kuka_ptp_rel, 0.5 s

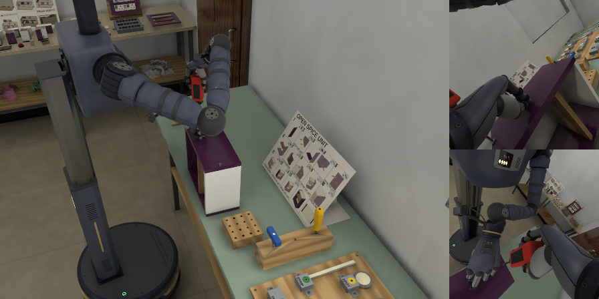R joints 67 50 -51 116 115 -92 -43, 374 -143 1287, -5 -3 -100, -37 93 0, 32, tips -3 23 122, 24 65 125, 7 75 125, -14 70 122, -28 66 110. L joints 33 1 -85 110 -17 -64 54, 345 -235 1120, 35 -36 -86, -59 63 -51, 0, tips 14 -48 121, 24 -48 125, 6 -54 127, -10 -41 63, -21 -40 57. Torso joints 929. Base. Camera -183 -1413 2086, 37 69 -63, 88 -47 1

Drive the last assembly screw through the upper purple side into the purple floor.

R: PTP_REL {A1 -0.01, A2 0.02, A3 0.00, A4 0.05, A5 0.00, A6 0.02, A7 0.02}
R: GRIP(16.5)
R: SET_middle({middle_x -0.7, middle_y -0.9, middle_z -1.7})
R: SET_ring({ring_x -0.2, ring_y 1.3, ring_z -0.3})
